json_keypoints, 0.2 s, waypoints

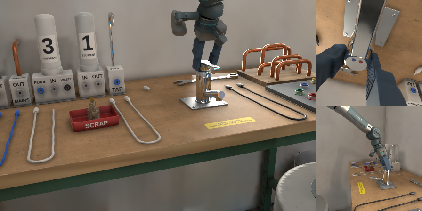R 537 179 129, 38 4 -92, -11 99 0, 39. Camera -400 479 360, 92 -16 -35, -19 -98 -3
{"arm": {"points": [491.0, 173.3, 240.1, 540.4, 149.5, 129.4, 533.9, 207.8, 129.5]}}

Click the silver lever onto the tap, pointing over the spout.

{"arm": {"points": [491.6, 173.2, 242.8, 542.0, 138.7, 132.0, 533.3, 218.1, 132.1]}}
